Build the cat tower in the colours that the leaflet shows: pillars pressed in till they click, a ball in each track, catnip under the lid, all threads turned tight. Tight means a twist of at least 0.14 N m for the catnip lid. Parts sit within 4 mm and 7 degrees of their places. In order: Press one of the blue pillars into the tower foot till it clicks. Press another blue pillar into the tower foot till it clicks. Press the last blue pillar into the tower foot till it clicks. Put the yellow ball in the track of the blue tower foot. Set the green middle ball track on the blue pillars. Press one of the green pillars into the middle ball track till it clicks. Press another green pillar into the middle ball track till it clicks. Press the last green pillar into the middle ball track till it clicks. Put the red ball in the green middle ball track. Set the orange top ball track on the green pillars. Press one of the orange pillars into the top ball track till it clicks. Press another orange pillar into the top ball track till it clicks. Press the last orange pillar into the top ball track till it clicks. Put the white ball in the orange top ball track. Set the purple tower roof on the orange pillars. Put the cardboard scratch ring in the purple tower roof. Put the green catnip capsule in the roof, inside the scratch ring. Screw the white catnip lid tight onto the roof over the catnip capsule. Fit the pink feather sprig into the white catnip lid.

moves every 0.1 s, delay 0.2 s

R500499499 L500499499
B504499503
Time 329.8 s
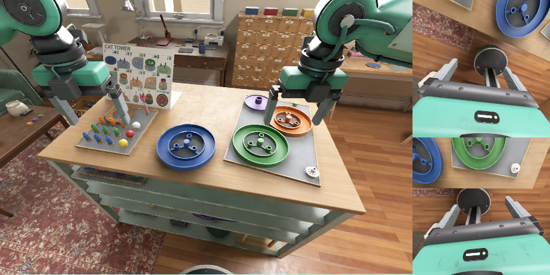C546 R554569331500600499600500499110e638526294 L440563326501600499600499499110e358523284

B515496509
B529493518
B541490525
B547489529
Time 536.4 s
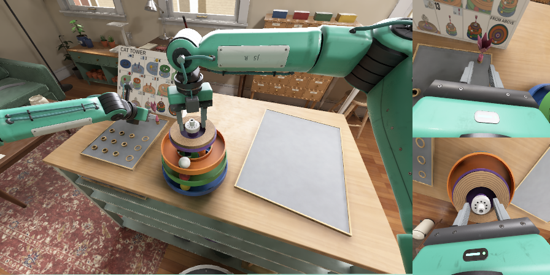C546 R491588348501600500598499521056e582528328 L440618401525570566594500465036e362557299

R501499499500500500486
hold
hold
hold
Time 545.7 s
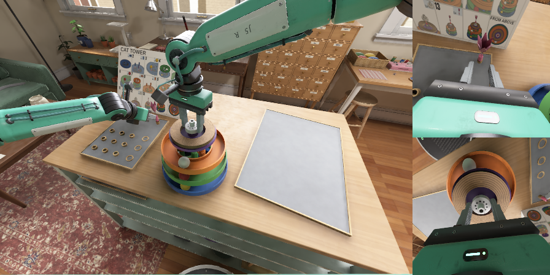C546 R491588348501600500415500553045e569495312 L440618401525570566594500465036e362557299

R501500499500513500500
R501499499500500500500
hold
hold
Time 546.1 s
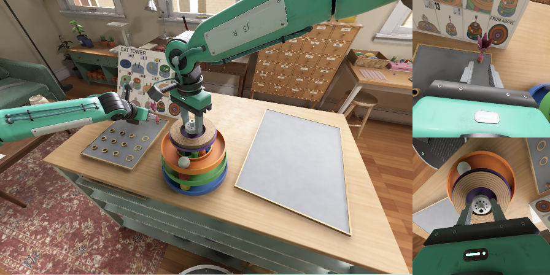C546 R491588348501600501426500567045e568493311 L440618401525570566594500465036e362557299

hold
hold
R501499499500500500512 L501500500
L503505505
L505511511
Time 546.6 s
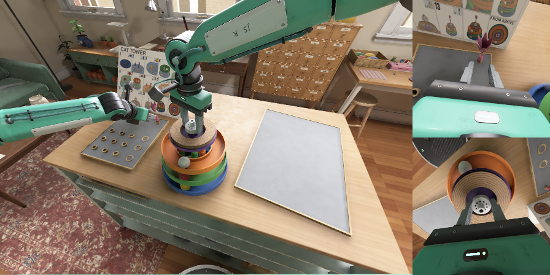C546 R491588348501600500423500564045e568494311 L440618401525570566594500465036e362557299

L507517515
L507519517500499501500
L507517517
R501498498 L506515514
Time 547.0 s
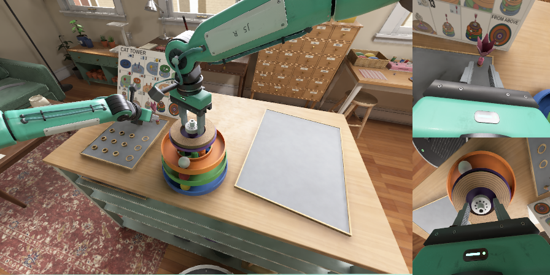C546 R491588348501600500423501564057e568494311 L441623406525571566594500465036e366560303

R501492498 L504511510
R501485498 L504507506500500500475
R501481498 L502502503
R502482498
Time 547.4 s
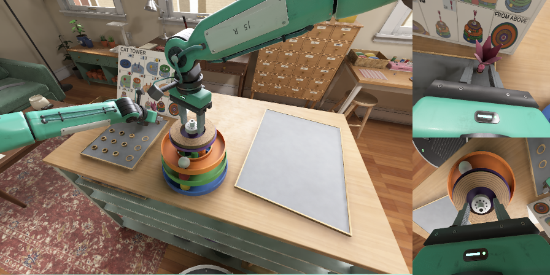C546 R491586348501600500423500564057e568493311 L443630412524571566594500466034e371563308

R501486499
R501490499
R501494499
hold
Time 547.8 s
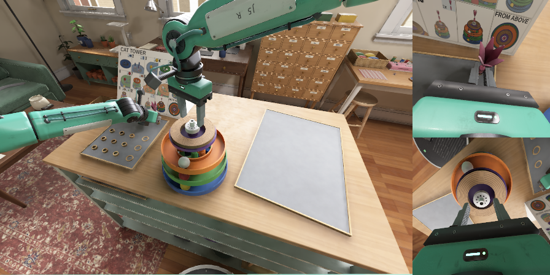C546 R491580348501600500423501564057e569491309 L443630413524571566594500466012e372564309

hold
hold
R509494494 L501491499
R519488488 L501484499e501491502
R533486481e530489485 L502477497500501500500e499487500
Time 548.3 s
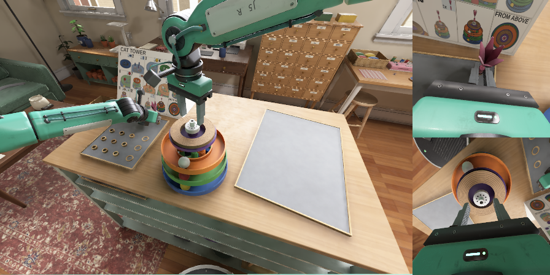C546 R491579348501600500423501564057e570491309 L444630413524571566594500466012e372564308

R542490475 L505473495500502500500e498486499
R547492472 L509464490501503500500
R548496471500500500534 L514459482500504500500
R548495472 L519454476500505500500
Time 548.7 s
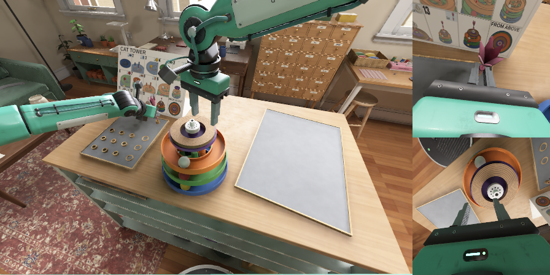C546 R503574341501600501423500564057e582486302 L444621412525571566593500464012e371559308

R548496472e544497476 L523457471500506501500e495480494
R548496472e546501475 L526460467500507501500e496480495
R548497472e552514479 L528462465500507500500e497482495
R547498473e554523480 L529465464500507500500e498485496
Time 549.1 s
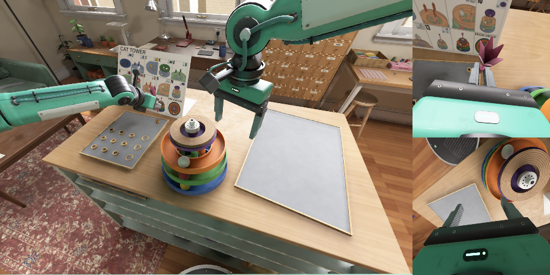C546 R522572330500600501423500564091e601484291 L451604403529571564591501458012e367551305

R544498475e552530482 L530466464500508500500e500485497
R537498478e543527483 L530467462500508500500
R530499482 L530469461500508501500
R521499487500500499500 L530470461500508501500
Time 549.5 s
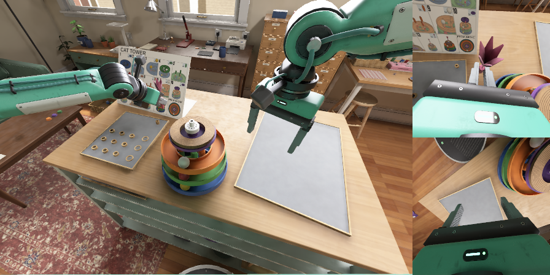C546 R541572319500600501423500564091e623492281 L462590389536571561586501448012e366544302

R514499491e515513494 L530472460500508500500
R506499495 L531473459500507500500
R502500498 L532474459500507500500
L531477460500506500500e513481506
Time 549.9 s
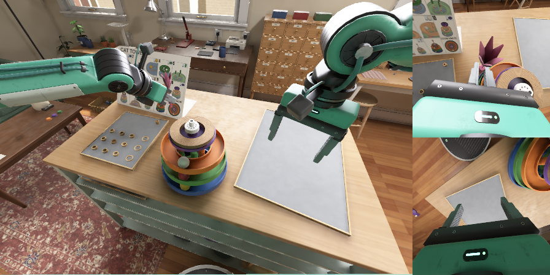C546 R550572313500600501423500564091e634499275 L474578372542571557579502439012e367538302

L529481461499505500500e513481506
L526487465500505500500e513486507
L521495471500504500500e512493508
L513503483e507497506
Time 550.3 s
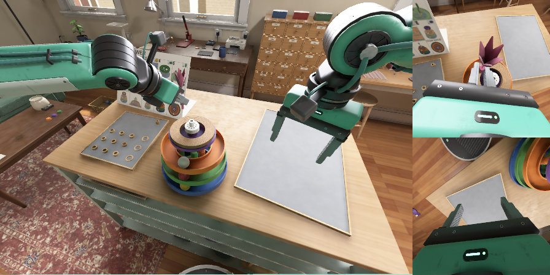C546 R551572313501600500423500564091e635500275 L487568356546571553574503433012e371530304

L506508492e503501504
L501506497e501503502
Le500505502
hold
